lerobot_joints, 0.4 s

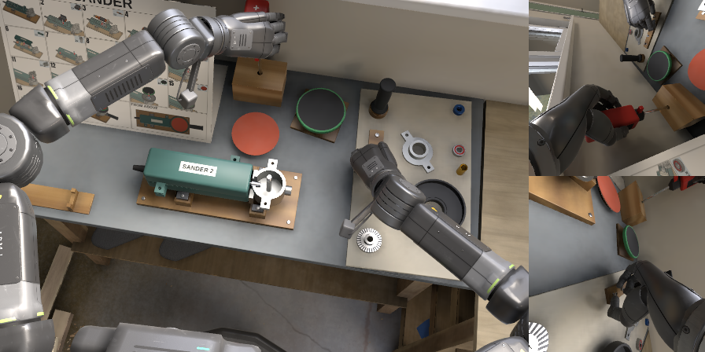R joints 83 57 -96 107 42 -47 21, 545 -249 18, 28 -31 -91, 75 66 0, 8, tips 17 30 107, 18 63 108, 6 43 74, -10 40 66, -22 39 60. L joints 106 21 -101 67 105 -33 -62, 696 19 219, 71 0 -71, 0 100 0, 36, tips 17 -22 124, 22 -73 125, 4 -72 125, -12 -72 122, -27 -88 110. Torso joints 257. Base. Camera 72 -94 1143, 36 5 -93, 16 -99 0
{"right_j1.pos": 82.9, "right_j2.pos": 56.8, "right_j3.pos": -96.3, "right_j4.pos": 107.3, "right_j5.pos": 42.1, "right_j6.pos": -47.1, "right_j7.pos": 20.6, "right_grip.pos": 8, "right_thumb_x.pos": 17.4, "right_thumb_y.pos": 30.4, "right_thumb_z.pos": 106.7, "right_index_x.pos": 17.9, "right_index_y.pos": 63.5, "right_index_z.pos": 107.7, "right_middle_x.pos": 6.4, "right_middle_y.pos": 43.2, "right_middle_z.pos": 73.9, "right_ring_x.pos": -9.7, "right_ring_y.pos": 40.3, "right_ring_z.pos": 65.7, "right_little_x.pos": -21.7, "right_little_y.pos": 39.1, "right_little_z.pos": 59.5, "left_j1.pos": 105.7, "left_j2.pos": 21.1, "left_j3.pos": -100.7, "left_j4.pos": 67.1, "left_j5.pos": 105.2, "left_j6.pos": -32.8, "left_j7.pos": -62.4, "left_grip.pos": 37, "left_thumb_x.pos": 17.1, "left_thumb_y.pos": -22.0, "left_thumb_z.pos": 124.1, "left_index_x.pos": 22.2, "left_index_y.pos": -72.6, "left_index_z.pos": 125.4, "left_middle_x.pos": 4.4, "left_middle_y.pos": -72.4, "left_middle_z.pos": 125.4, "left_ring_x.pos": -12.1, "left_ring_y.pos": -71.7, "left_ring_z.pos": 122.2, "left_little_x.pos": -27.1, "left_little_y.pos": -87.5, "left_little_z.pos": 109.7, "t1.pos": 257.0, "forward.pos": 0.0, "left.pos": 0.0, "turn_left.pos": 0.0}

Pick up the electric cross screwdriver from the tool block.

{"right_j1.pos": 83.1, "right_j2.pos": 56.8, "right_j3.pos": -96.3, "right_j4.pos": 107.6, "right_j5.pos": 42.0, "right_j6.pos": -47.3, "right_j7.pos": 20.6, "right_grip.pos": 9, "right_thumb_x.pos": 17.3, "right_thumb_y.pos": 30.0, "right_thumb_z.pos": 106.5, "right_index_x.pos": 17.9, "right_index_y.pos": 63.3, "right_index_z.pos": 108.0, "right_middle_x.pos": 6.3, "right_middle_y.pos": 44.0, "right_middle_z.pos": 74.8, "right_ring_x.pos": -9.8, "right_ring_y.pos": 40.2, "right_ring_z.pos": 65.0, "right_little_x.pos": -21.5, "right_little_y.pos": 39.1, "right_little_z.pos": 59.7, "left_j1.pos": 115.1, "left_j2.pos": 29.4, "left_j3.pos": -106.0, "left_j4.pos": 86.4, "left_j5.pos": 97.6, "left_j6.pos": -31.3, "left_j7.pos": -45.9, "left_grip.pos": 22, "left_thumb_x.pos": 18.3, "left_thumb_y.pos": -63.0, "left_thumb_z.pos": 107.1, "left_index_x.pos": 20.7, "left_index_y.pos": -47.8, "left_index_z.pos": 118.0, "left_middle_x.pos": 4.6, "left_middle_y.pos": -59.0, "left_middle_z.pos": 121.0, "left_ring_x.pos": -11.7, "left_ring_y.pos": -64.1, "left_ring_z.pos": 120.4, "left_little_x.pos": -27.0, "left_little_y.pos": -87.7, "left_little_z.pos": 109.9, "t1.pos": 255.6, "forward.pos": -0.1, "left.pos": 0.0, "turn_left.pos": 0.0}
